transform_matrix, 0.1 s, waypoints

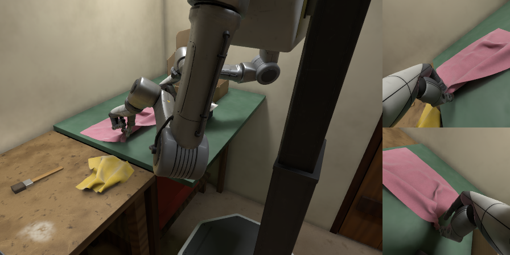R 474 -157 851, -17 -1 -99, 99 1 -17, 7, tips 16 34 133, 17 68 135, 7 47 79, -11 44 70. L 478 130 846, 5 0 -100, -100 0 -5, 0, tips 17 -44 135, 18 -55 136, 7 -49 68, -11 -47 60. Base. Camera -127 728 1350, 41 -76 -50, -87 -49 3
right matrix: -0.006 0.985 -0.171 0.474 1.000 0.006 -0.005 -0.157 -0.004 -0.171 -0.985 0.851; gripper: 0.007; thumb: 0.016 0.034 0.133; index: 0.017 0.068 0.135; middle: 0.007 0.047 0.079; ring: -0.011 0.044 0.070
left matrix: 0.002 -0.999 0.051 0.478 -1.000 -0.002 0.002 0.130 -0.002 -0.051 -0.999 0.846; gripper: 0.000; thumb: 0.017 -0.044 0.135; index: 0.018 -0.055 0.136; middle: 0.007 -0.049 0.068; ring: -0.011 -0.047 0.060
base: 0.000 0.000 0.000

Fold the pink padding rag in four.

right matrix: 0.003 0.984 -0.177 0.470 1.000 -0.003 -0.001 -0.160 -0.002 -0.177 -0.984 0.836; gripper: 0.012; thumb: 0.015 0.030 0.134; index: 0.016 0.071 0.135; middle: 0.007 0.047 0.080; ring: -0.011 0.044 0.071
left thumb: 0.021 -0.075 0.121; index: 0.023 -0.026 0.121; middle: 0.007 -0.047 0.069
